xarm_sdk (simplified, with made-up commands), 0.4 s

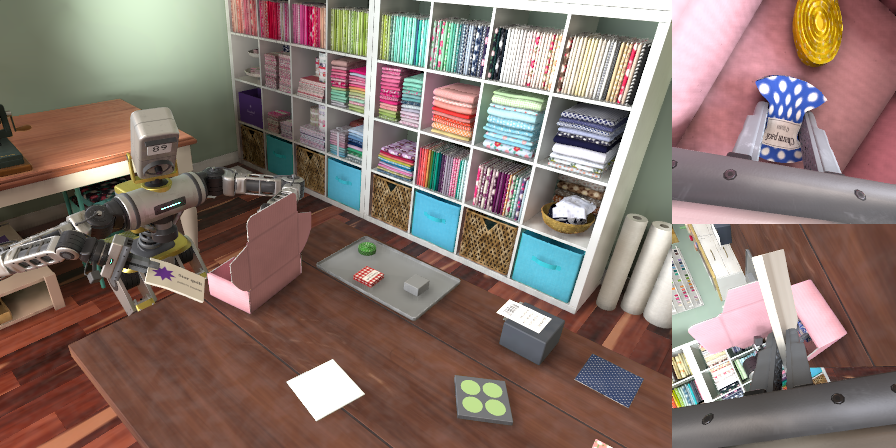R 423 -237 206, 51 73 -45, -26 -37 -89, 6. L 459 112 21, 18 -33 -93, -87 -48 0, 32. Base. Camera 1514 -717 962, -58 65 -49, 74 67 2
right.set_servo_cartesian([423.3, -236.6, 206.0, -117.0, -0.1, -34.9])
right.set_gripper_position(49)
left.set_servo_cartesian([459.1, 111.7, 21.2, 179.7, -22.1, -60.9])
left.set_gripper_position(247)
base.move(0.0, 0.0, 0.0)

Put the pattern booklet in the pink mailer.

right.set_gripper_position(0)
left.set_gripper_position(571)
base.move(-0.1, 0.0, 0.0)
